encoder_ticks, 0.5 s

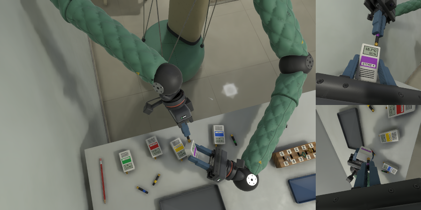R joints 88 -12 -95 79 72 -49 -56, 670 534 213, 20 60 -78, -37 -69 -62, 7. L joints 7 57 -3 79 -22 83 -121, 696 599 148, 26 -95 19, -83 -32 -46, 44. Torso joints 647. Camera 845 559 923, -25 -21 -95, -65 76 0
3050,1914,968,2948,2869,1494,1412,7,2129,2693,2012,2945,1792,2987,666,44,647

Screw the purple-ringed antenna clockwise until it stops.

2974,1916,1046,2946,2805,1424,2079,0,2128,2692,2012,2945,1792,2986,665,34,648
